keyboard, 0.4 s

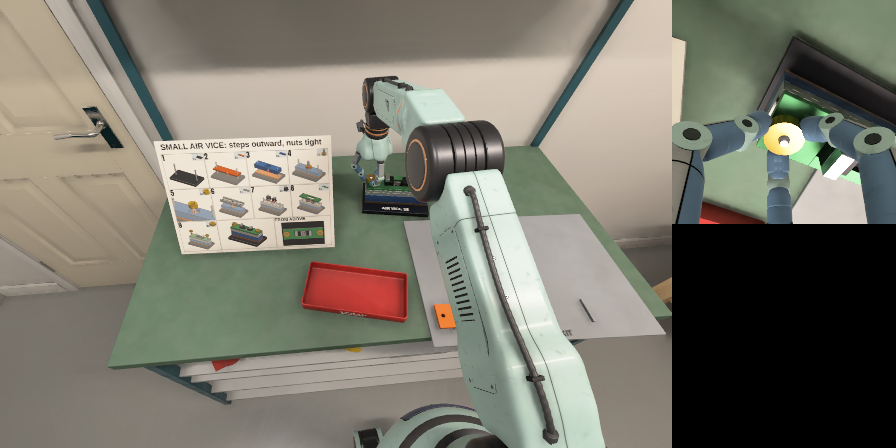R 103 602 643, 0 100 -1, 99 -1 -13, 23, tips 0 -19 146, 13 14 145, -20 6 145. Base. Head -5 52. Camera 700, 0 79 62, 100 0 0

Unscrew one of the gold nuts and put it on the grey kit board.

> q14 x16 thumb -1 0 0 index 3 -3 0 middle 2 3 1
